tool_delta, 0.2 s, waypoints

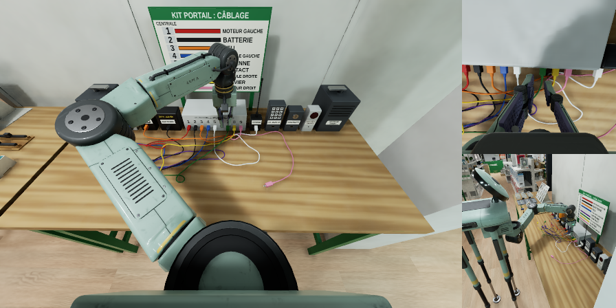R -23 414 524, 0 100 9, 100 0 3, 19. Base. Head 0 50. Camera 505, 0 77 64, 100 0 0

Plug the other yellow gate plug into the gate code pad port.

R485467476501500489519 B500500500
